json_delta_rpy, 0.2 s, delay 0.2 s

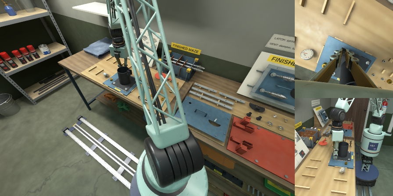R 657 -451 54, 0 0 -100, -96 -30 0, 14. Base. Camera 24 144 678, 37 -56 -74, -83 -55 0

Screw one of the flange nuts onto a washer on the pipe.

{"arm": {"position": {"x": -0.7, "y": 0.2, "z": 0.0}, "grip": 0.17}}
